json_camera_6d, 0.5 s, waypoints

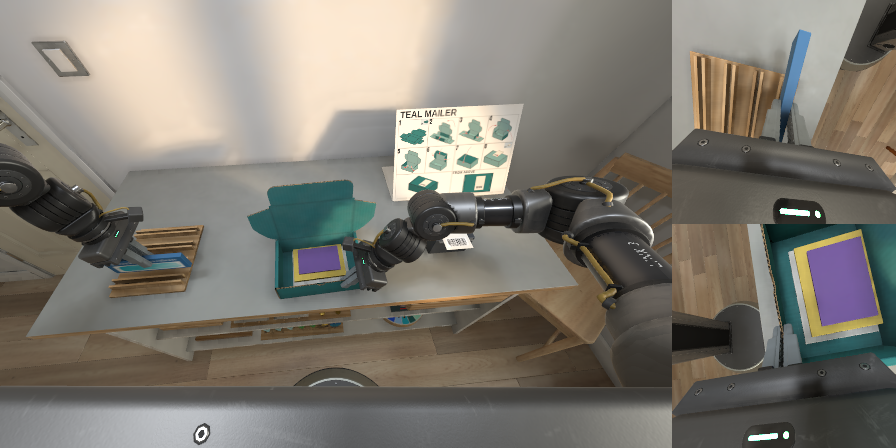R 26 152 644, -54 56 62, -14 -79 60, 2. L -461 86 598, 17 58 80, 10 80 -60, 11. Base. Head 0 53. Camera 662, 0 -61 -80
{"right": {"position": [0.026, 0.152, 0.644], "rotation": [-0.829, -0.240, -0.506, -0.135, -0.791, 0.597], "gripper": 0.002}, "left": {"position": [-0.461, 0.086, 0.598], "rotation": [0.981, -0.182, -0.075, 0.102, 0.796, -0.596], "gripper": 0.011}, "base": [0.000, 0.000, 0.000], "head": [0.002, 0.919]}

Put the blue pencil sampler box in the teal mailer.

{"right": {"position": [0.026, 0.154, 0.646], "rotation": [-0.828, -0.241, -0.507, -0.136, -0.790, 0.598], "gripper": 0.000}, "left": {"position": [-0.266, 0.056, 0.606], "rotation": [0.980, -0.184, -0.076, 0.132, 0.887, -0.442], "gripper": 0.000}, "base": [0.000, 0.000, 0.000], "head": [0.002, 0.920]}
